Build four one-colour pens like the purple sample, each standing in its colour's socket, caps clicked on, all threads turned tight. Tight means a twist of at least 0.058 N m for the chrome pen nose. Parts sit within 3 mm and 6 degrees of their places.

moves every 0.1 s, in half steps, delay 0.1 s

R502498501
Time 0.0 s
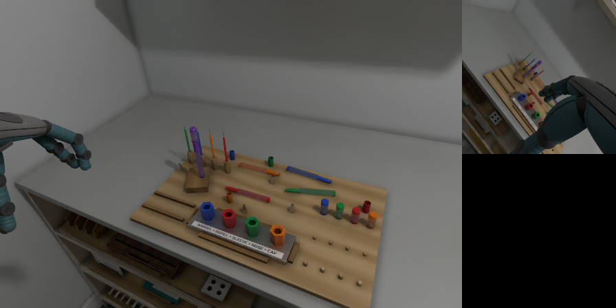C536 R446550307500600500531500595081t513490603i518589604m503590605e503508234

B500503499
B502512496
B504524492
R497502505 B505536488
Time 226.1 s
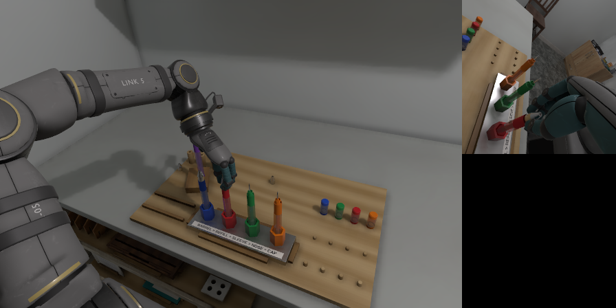C536 R489598360499600500555500417009t512528605i521550606m506549605e429537317

Rt500498500i500502500m500502500
Rt500497500i500503500m500504500
Rt501495500i500505500m500505500
Rt501497500i499504500
Ri499502500
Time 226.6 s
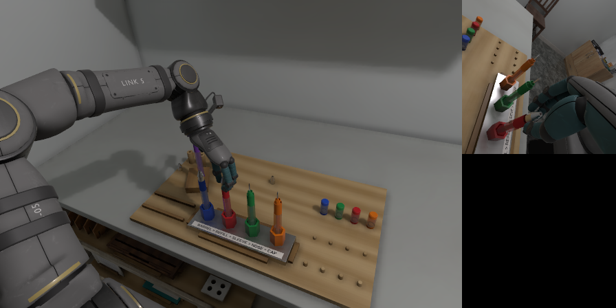C536 R489598360499600500555500417016t512525605i521554606m506553605e429537317

hold
R502498499500472500500
R502498499500428500500e496462435
R502498499500394500500
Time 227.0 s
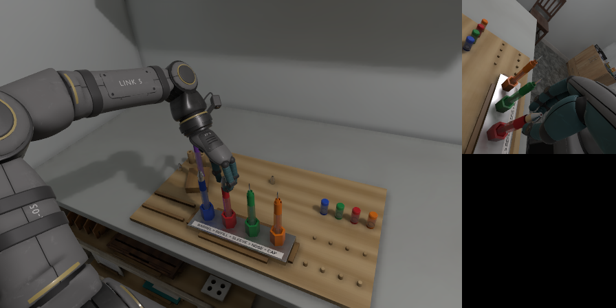C536 R489598360499600500570500428018t512524605i520555606m506555605e428534312

R504498498500380500500
R504498498500378500500
R502500499500376500500
R500502500500376500500
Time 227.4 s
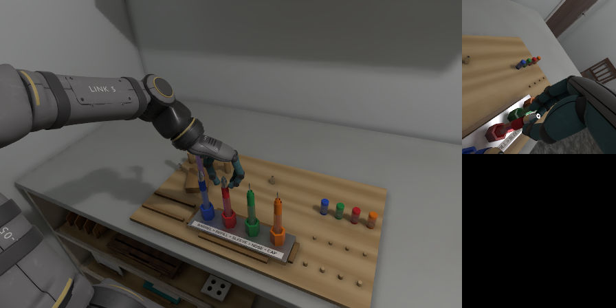C536 R489598360500600499599500489018t512524605i520555606m506555605e432525295

R499502503502376499500
R501498502502382499500
R503496501502386499500
R503496501502392499500
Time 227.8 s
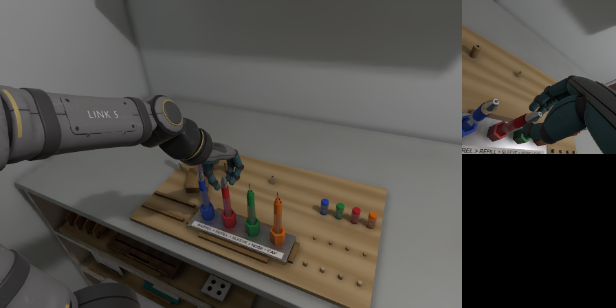C536 R489598360500600499571501570018t512524605i520555606m506555605e441521274

R505498502500396500500
R505500502500400500500
R505502502500398500500
R504500500500392500500
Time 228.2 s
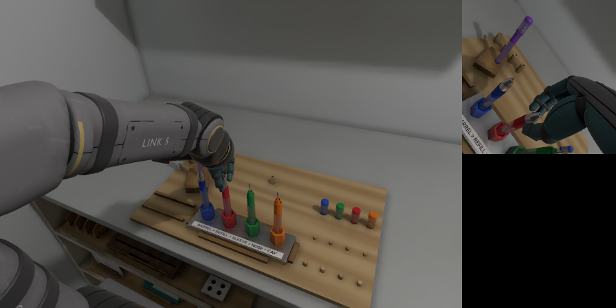C536 R489598360500600499521501598018t512524605i520555606m506555605e454519270

R503500501500386500500
R504498503502380499500
R504498504502376499500
R504498503503376501500
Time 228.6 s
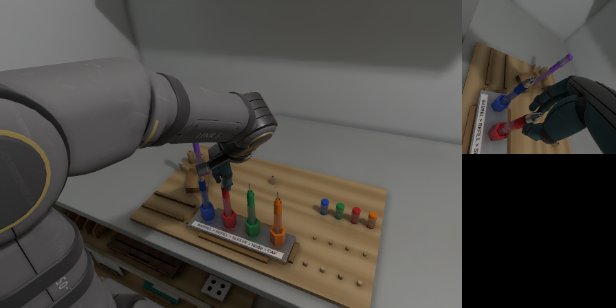C536 R489598360500600499449501586018t512524605i520555606m506555605e463519280

R501500502501376502500
R500500500501376502500
R500502500500376500500
R500500500498376501500
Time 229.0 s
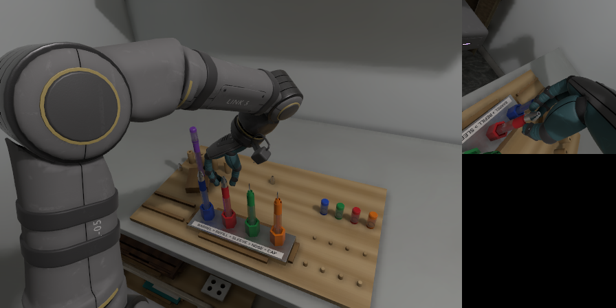C536 R490598360501600500403501522018t512524605i520555606m506555605e465522303

R499500498498376501500
R497500499498378501500
R500500500500406500500
R500500500500448500500
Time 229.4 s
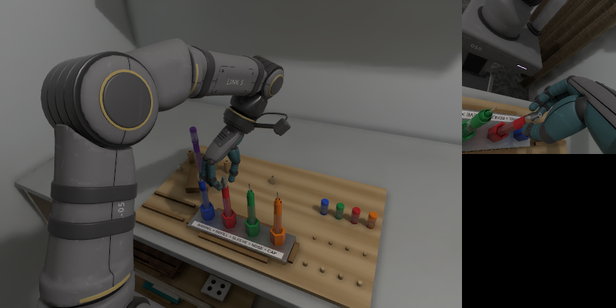C536 R489598360500600500416500446018t512524605i520555606m506555605e466529315

hold
hold
hold
R500498500t500505500i500495500m500497500
R498498501t500506500i500494500m500495500
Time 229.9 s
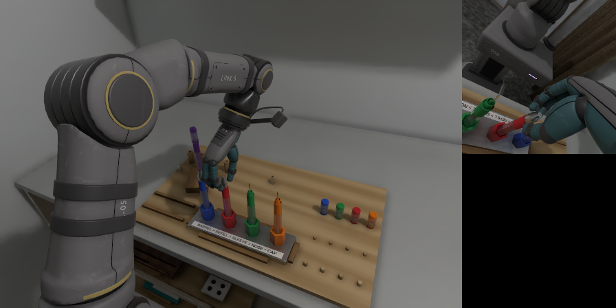C536 R489598360500600500424500435018t512524605i520555606m506555605e466530317

R498500501t500506500i500493500
Rt500506500i500493500m500495500
Rt500501499i500498499m500495500
Rm500495500
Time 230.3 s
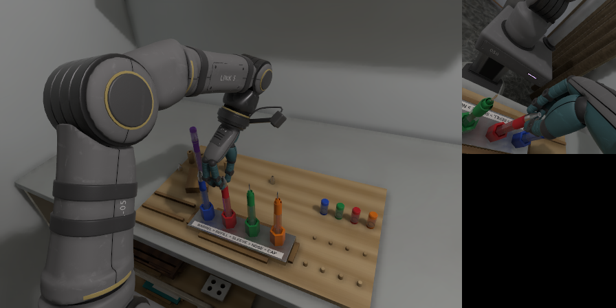C536 R489598360500600500424500435008t512529605i520549607m506549605e466530317

Rt501506498i499495498m499499499
R502500499501508502500t501511497i499493498m499499498
R502500499501544502500t501513497
R502500499500586500500t501511497m500498498
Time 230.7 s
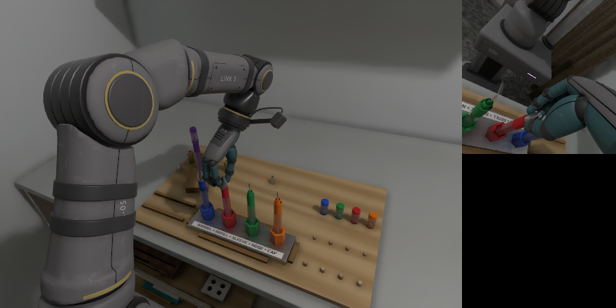C536 R489598360500600500422500438006t512529604i521548606m505548605e466530317

R503498501500614500500t502510498i498493498m500497499
R502498499500624500500t503509498m500496499
R502498499500624500500
R502500499500624500500t504511496i498492497
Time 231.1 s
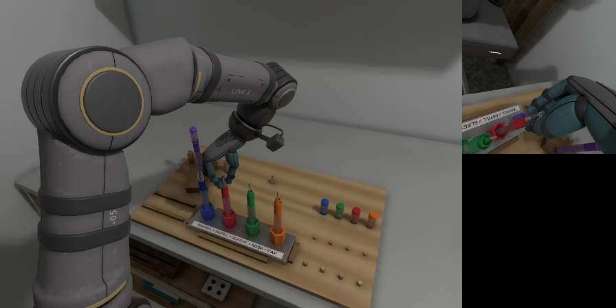C536 R489598360501600500400501505005t511530605i521548606m505548605e467525309

R502500499501622502500t504512496m500496498
R502500499501622502500t504513496i498491497
R502500499500624500500m500495498
R502500499500622500500
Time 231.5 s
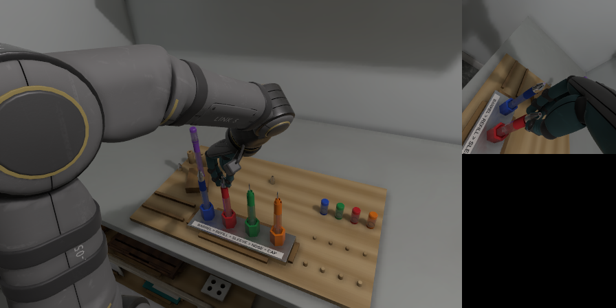C536 R489598360500600499443500582005t511530605i521547606m505548605e463519285

R500500500500618500500
R500500500500612500500
R501500502502606499500
R501500502501600497500
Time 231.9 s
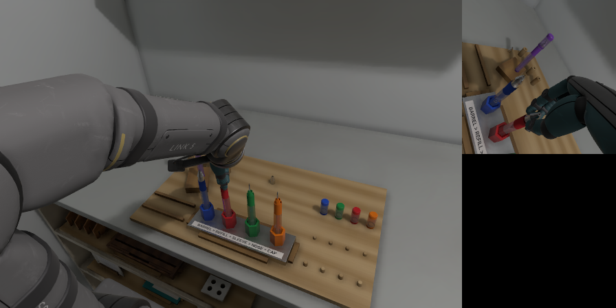C536 R489598360499600499513501599005t511530605i521547606m506548605e457519270

R501498502500598500500
R501500502500598500500
R501500502500602500500
R499500503500608500500
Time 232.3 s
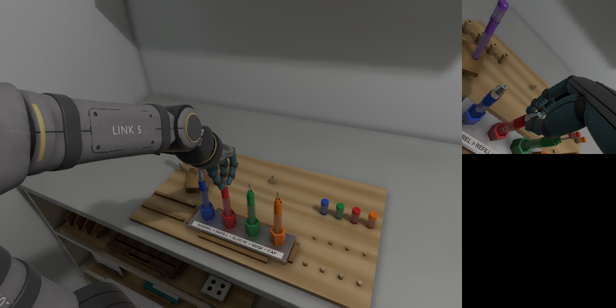C536 R489598360500600499563501578005t511530605i521547606m506548605e446520272

R499502503500616500500t505513496
R501502502502606499500
R501502502502586499500
R500502500500568500500e553490547
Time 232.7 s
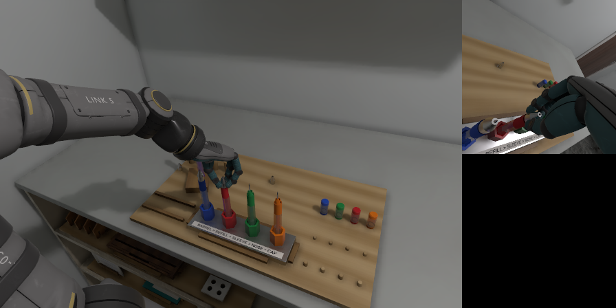C536 R489598360500600500598500519005t512530605i521547606m506548605e439521283

R501500502501562502500e554492545
R501496502503572501500e494510559
R501498502502588499500
R498502501498602501500
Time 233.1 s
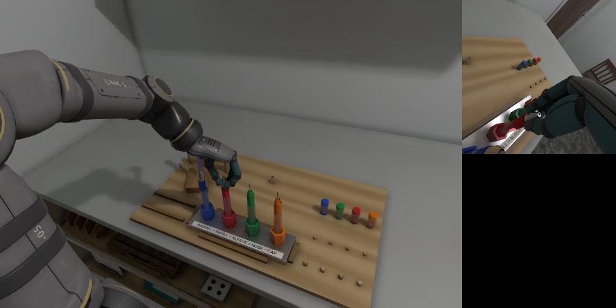C536 R489597360500600501596500474005t512530605i521548606m506548605e445520292

R499506503499612503500
R501506502499602503500
R501504502499564503500
hold
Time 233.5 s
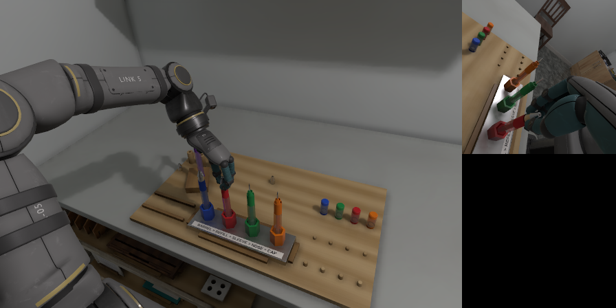C536 R488598360500600500556500417005t512530605i521548606m506547605e433533315

hold
hold
hold
Rt502508498i498494498m500498499
Rt500501500i500499500m500499500
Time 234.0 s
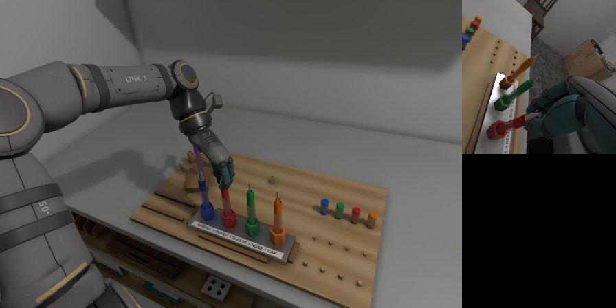C536 R488598360500600500555500416005t512530605i521548606m506547605e433533315

Rt500499500i500501500m500501500
Rt500499500i500502500m500502500
Rt500498500i500502500m500503500
Rt500498500i500503500m500503500
Rt501494500i500509500m500507500
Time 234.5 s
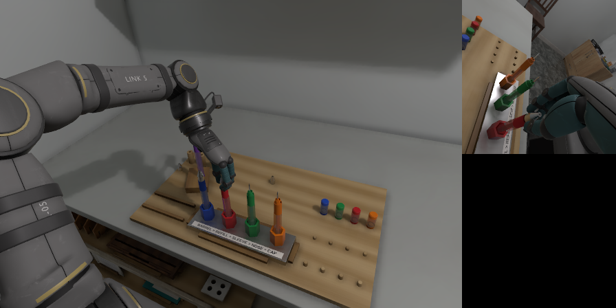C536 R488598360499600500555500416010t512527605i521550607m506550605e433533315

Rt501496499i499506499m500505500
Ri499503499m500503500
Rt500500499
R502498499500484500500
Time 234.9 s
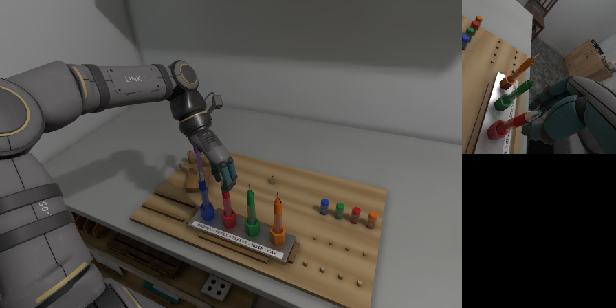C536 R488598360499600500555500416019t513524604i520556606m506555605e433533315

R504498498500442500500i500499500e504466446
R504498498502406499500
R504498498502392499500e540440393
R502498499500394500500
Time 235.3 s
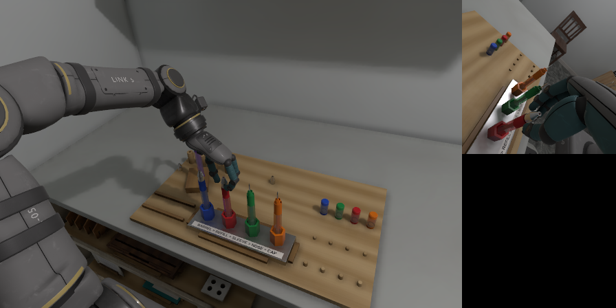C536 R489598360500600500583500445018t513524604i520555606m506555605e434528307

R502502499500402500500e549462406
R500506500498412501500e499486427
R498502501500416500500
R501498502502406499500
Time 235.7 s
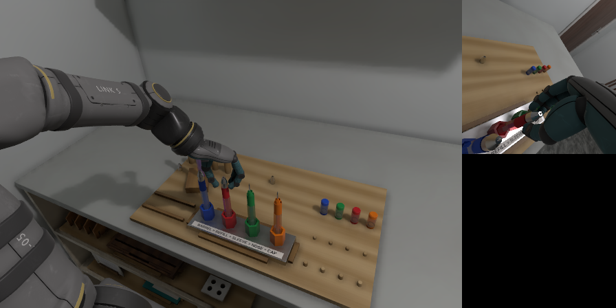C536 R489599360499600499600501504018t513524604i520555606m506555605e442521289

R503496501502390499500
R503496501502384499500
R503496501502388499500
R504498500502394499500
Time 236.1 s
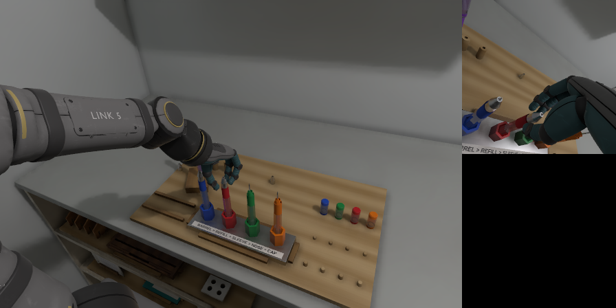C536 R488598360499600500568501574018t513524604i520555606m506555605e443520273

R506500499500398500500
R507500501499400498500
R505502502499396498500
R504500503502394499500
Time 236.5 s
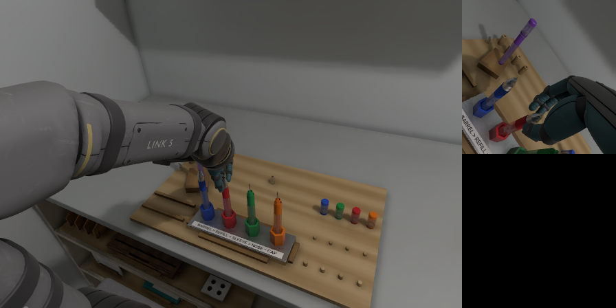C536 R489598360500600499508501600018t513524604i520555606m506555605e459519270

R503500501503386501500
R504498503502382499500
R504498503502378499500
R504498503502376499500
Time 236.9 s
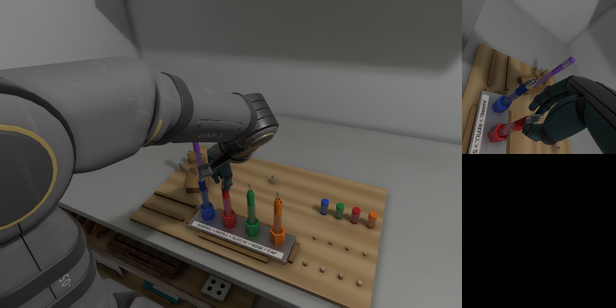C536 R489598360500600500438501578018t513524604i520555606m506555605e463519286

R501500502500374500500
R500502500498374501500
R499502498499376503500
R500500500499378503500
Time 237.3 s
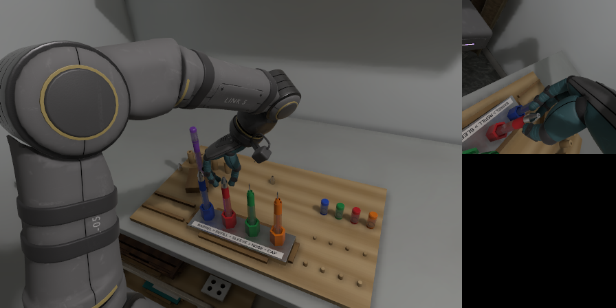C536 R489598361501600500402501518018t513524604i520555606m506555605e464523304

R500500500501378502500
R500500500500380500500
R500500500500412500500
R500498500500456500500
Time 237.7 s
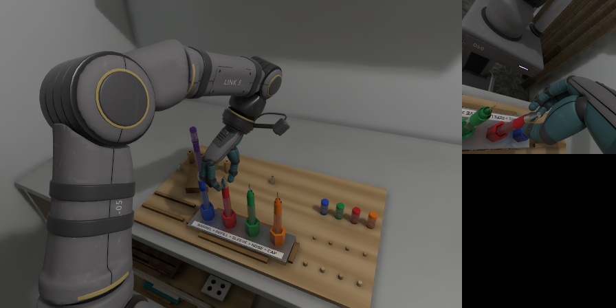C536 R489598361500600500418500443018t513524604i520555606m506555605e465529316

hold
hold
R500500500
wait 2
R502500499t500503500i500494500m500496500e508500498
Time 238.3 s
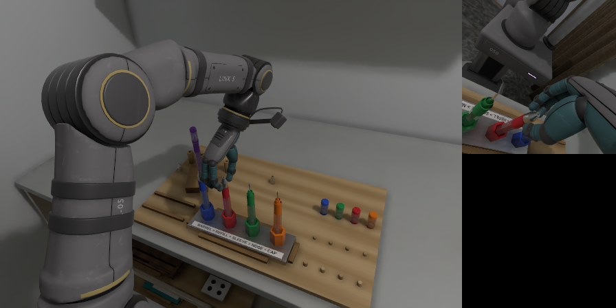C536 R489598361500600500424500435018t513524604i520555606m506555605e465530318

R504500498t500504500m500495500e510500497
Ri500494499e508500498
Rt500504500i500493499m500495500
Rt500504500m500495500
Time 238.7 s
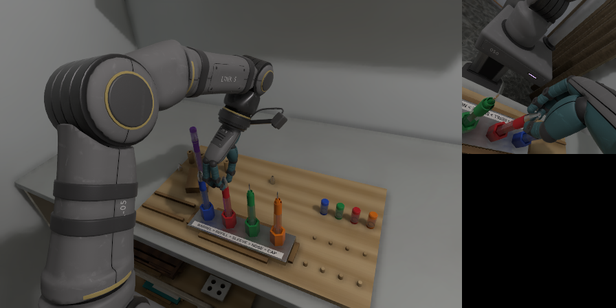C536 R489598360500600500424500435010t513527604i520549605m506550605e466530317

Rt500499500i499500500m500495500
Rm500495500
R502500499500506500500t501505499i499497499m499499499
R502500499500544500500t501512497i499493498m499498498
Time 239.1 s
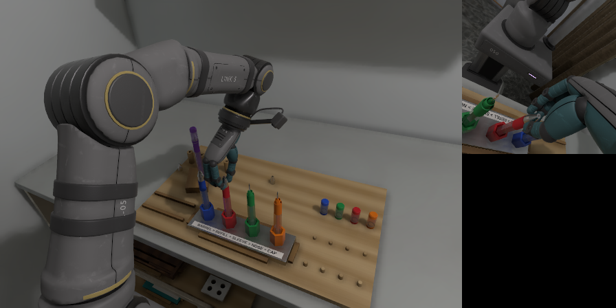C536 R489598360500600500424500435009t512526605i520548605m506546606e466530317

R503500501500584500500t501513497
R504500500500612500500t501512496m500496498
R502500499500618500500i498493498
R502500499500620500500t503511496i498492497
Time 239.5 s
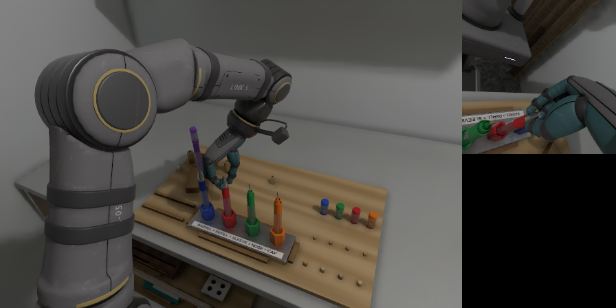C536 R489598360500600500401500483005t511529604i521548606m505547605e467527313

R502498499500620500500t503512496i497491497m500494497
R504498498500620500500t503514495i497490496
R502498499501620502500t503515495m499493497
R501500497500620500500
